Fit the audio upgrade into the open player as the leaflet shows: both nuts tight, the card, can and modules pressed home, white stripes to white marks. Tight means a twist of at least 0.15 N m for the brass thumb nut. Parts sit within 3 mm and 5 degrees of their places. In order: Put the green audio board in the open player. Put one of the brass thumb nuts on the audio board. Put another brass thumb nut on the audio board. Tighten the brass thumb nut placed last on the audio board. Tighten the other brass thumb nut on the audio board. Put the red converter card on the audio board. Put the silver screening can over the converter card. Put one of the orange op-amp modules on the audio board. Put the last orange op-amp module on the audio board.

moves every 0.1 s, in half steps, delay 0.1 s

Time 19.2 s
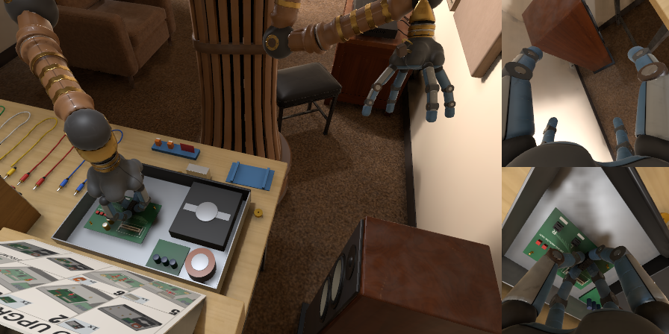C552 R418676351500600500596500473012t500484678i523500679m500516679r476500679e363585438 L603633401499582442400500501195t500610679i610500679m500390679r390500679e521626478

Rt500493500i505500500m500507500r494500500
Rt500489500i510500500m500515499r490500500
Rt500490500i507500500m500511500r493500500
R502498502i503500500r498500500
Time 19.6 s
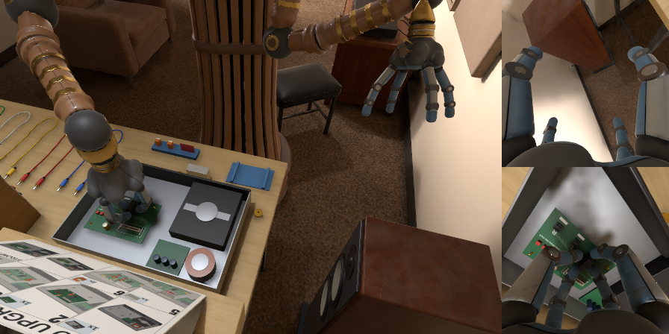C552 R418676352500600500596500473030t500475678i530500679m500525678r469500679e363585438 L603633401499582442400500501195t500610679i610500679m500390679r390500679e521626478

Ri498500500r502500500
Ri497500500r504500500
hold
hold
